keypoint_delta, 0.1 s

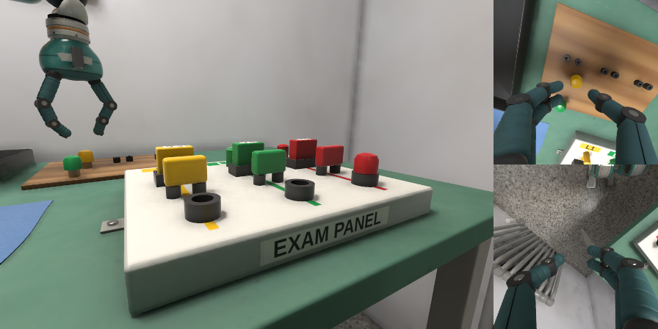R 379 -56 162, -2 100 0, -97 -2 26, 34, tips 0 -26 145, 12 25 146, -12 25 147. L -308 20 436, 0 100 0, 68 1 73, 36, tips 0 27 145, 12 -26 147, -12 -27 147. Base. Head 14 12. Camera 105, 0 20 98, 100 0 0

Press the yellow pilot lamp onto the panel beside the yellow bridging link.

R500500500505500499496500501t500500500i500500500m500500500 L499503501503500503497500497t500500500i500500500m500500500 B500500500 E499500
